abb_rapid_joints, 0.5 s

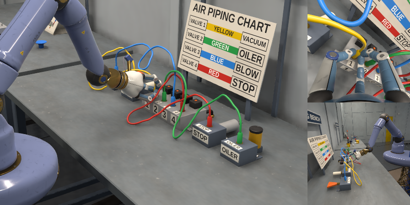R joints -46 43 -1 111 23 -41 74, 562 411 75, 80 43 -42, 51 -86 9, 8, tips 0 -16 145, 9 8 143, -2 9 142. Torso joints 529. Base. Camera 273 -1147 714, 17 90 -40, 98 -18 1
MoveAbsJ [-45.9,43.3,-0.8,111.5,23.5,-41.0,74.3], vmax, fine, tool0;
g_MoveTo 8.2;
Set_thumb [0.0,-15.5,145.0];
Set_index [8.7,7.9,143.4];
Set_middle [-2.3,8.8,142.0];
Set_torso [529.1];
Set_base [0.0,0.0,0.0];

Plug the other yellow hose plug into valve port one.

MoveAbsJ [-47.6,40.4,-1.8,116.1,23.7,-42.3,75.5], vmax, fine, tool0;
g_MoveTo 56.9;
Set_thumb [0.0,-33.2,146.4];
Set_index [28.2,16.5,147.1];
Set_middle [-39.1,22.9,147.0];
